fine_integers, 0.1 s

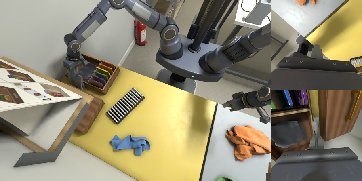R 522 -642 117, 39 -18 -90, 92 0 40, 5. L 360 243 143, -10 -18 -98, 71 -70 6, 0. Base. Camera 740 -70 801, -36 -21 -91, -43 90 -4
52230,-64172,11676,19586,18838,2195,474,35999,24256,14328,27731,11516,-2417,0,0,0,0

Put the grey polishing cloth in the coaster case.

50823,-64178,10942,19495,18875,2373,663,36020,24260,14320,27720,11510,-2421,0,9,5,-1
